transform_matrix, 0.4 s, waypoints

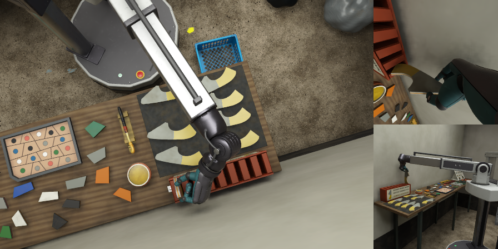R 648 -557 1085, -66 -49 -57, 69 -70 -19, 12, tips 17 28 122, 14 77 123, 7 32 70, -8 28 64, -17 31 57. Base. Camera 623 -453 2144, -4 8 -100, 90 44 0
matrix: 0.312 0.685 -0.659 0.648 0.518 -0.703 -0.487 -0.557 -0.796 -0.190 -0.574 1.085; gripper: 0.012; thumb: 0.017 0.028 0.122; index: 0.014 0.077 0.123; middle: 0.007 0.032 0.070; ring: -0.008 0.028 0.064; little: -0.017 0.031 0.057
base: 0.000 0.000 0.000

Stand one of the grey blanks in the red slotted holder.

matrix: 0.308 0.690 -0.654 0.650 0.521 -0.698 -0.491 -0.559 -0.796 -0.189 -0.575 1.037; gripper: 0.000; thumb: 0.018 0.041 0.118; index: 0.016 0.064 0.122
